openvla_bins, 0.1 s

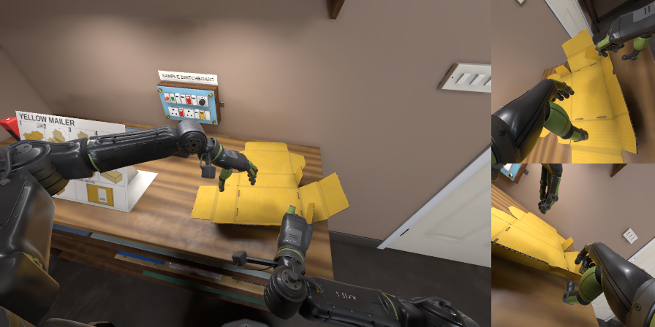R 124 188 561, 19 29 94, 29 -93 23, 24, tips 16 20 106, 16 74 108, 6 44 76, -10 40 66, -21 39 60. L -26 65 600, -1 72 69, -95 22 -24, 83, tips 15 3 124, 21 -96 126, 4 -96 125, -12 -97 122, -28 -97 106. Base. Head 12 43. Camera 588, 0 -72 -69

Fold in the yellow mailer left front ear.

129 122 123 118 113 111 64 128 128 128 128 128 128 128 127 127 128 128 128 128 128 128 128 128 128 128 128 128 221 128 128 128 128 128 128 128 128 128 128 128 128 128 128 128 128 128 128 128 128
